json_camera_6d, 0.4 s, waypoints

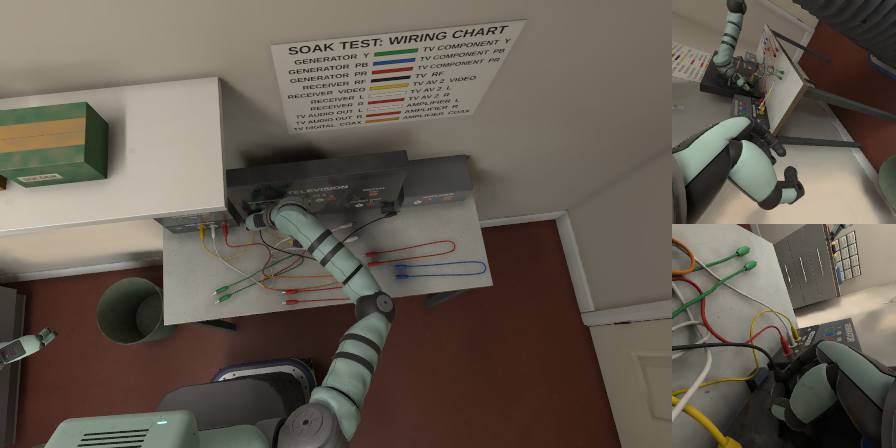R -207 -11 1204, -8 -12 99, -98 19 -5, 0, tips 18 31 89, 15 49 92, 5 38 53. L -700 267 1059, -17 -10 98, -91 39 -11, 8, tips 15 -24 91, 15 -54 92, 6 -36 62. Base. Camera 1218, 0 -28 -96
{"right": {"position": [-0.207, -0.011, 1.204], "rotation": [0.178, 0.975, 0.137, -0.981, 0.186, -0.052], "gripper": 0.000, "thumb": [0.018, 0.031, 0.089], "index": [0.015, 0.049, 0.092], "middle": [0.005, 0.038, 0.053]}, "left": {"position": [-0.700, 0.267, 1.059], "rotation": [0.371, 0.914, 0.161, -0.913, 0.391, -0.114], "gripper": 0.008, "thumb": [0.015, -0.024, 0.091], "index": [0.015, -0.054, 0.092], "middle": [0.006, -0.036, 0.062]}, "base": [0.000, 0.000, 0.000]}

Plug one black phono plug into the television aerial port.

{"right": {"position": [-0.203, -0.012, 1.186], "rotation": [0.169, 0.976, 0.136, -0.983, 0.177, -0.049], "gripper": 0.003, "thumb": [0.018, 0.029, 0.089], "index": [0.015, 0.050, 0.092], "middle": [0.005, 0.038, 0.053]}, "left": {"position": [-0.699, 0.267, 1.060], "rotation": [0.371, 0.914, 0.160, -0.913, 0.391, -0.114], "gripper": 0.009, "thumb": [0.015, -0.025, 0.091], "index": [0.015, -0.053, 0.092], "middle": [0.006, -0.036, 0.062]}, "base": [0.000, 0.000, 0.000]}
